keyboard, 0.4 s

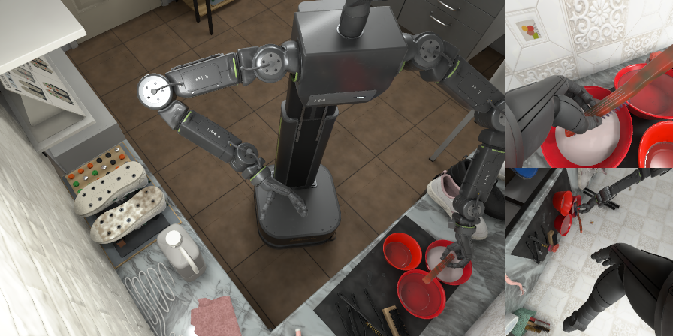R 90 945 372, 9 42 -90, 99 -1 10, 81, tips 12 -18 99, 18 96 101, 4 98 101, -11 98 97, -24 95 80. L 652 1183 310, -44 85 -27, -58 -4 81, 14, tips 15 -26 105, 20 -51 105, 5 -53 105, -9 -36 47, -18 -35 43. Base. Camera 1271, 0 87 49, 100 0 0

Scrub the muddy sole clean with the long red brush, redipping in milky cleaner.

L> a3 r1 w6 x14
